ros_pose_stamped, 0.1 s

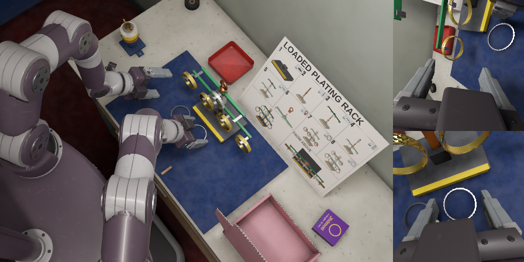R 468 92 46, 58 -11 -80, -18 -98 0, 77. L 457 257 147, 76 -23 -60, -62 -1 -78, 80. Base. Camera 165 -273 1387, 21 26 -94, 78 -62 1
right_pose: {position: {x: 0.4682, y: 0.0923, z: 0.0464}, orientation: {x: 0.946, y: -0.086, z: 0.312, w: 0.027}}
right_gripper: {position: 0.0774}
left_pose: {position: {x: 0.4571, y: 0.2575, z: 0.1470}, orientation: {x: -0.601, y: 0.664, z: -0.382, w: 0.229}}
left_gripper: {position: 0.0798}
base: {forward: 0.0000, left: 0.0000, turn_left: 0.000}

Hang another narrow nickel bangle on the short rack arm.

right_pose: {position: {x: 0.4711, y: 0.0919, z: 0.0349}, orientation: {x: 0.946, y: -0.086, z: 0.313, w: 0.026}}
left_pose: {position: {x: 0.4551, y: 0.2638, z: 0.1452}, orientation: {x: -0.656, y: 0.627, z: -0.376, w: 0.186}}
base: {forward: 0.0001, left: -0.0001, turn_left: 0.000}
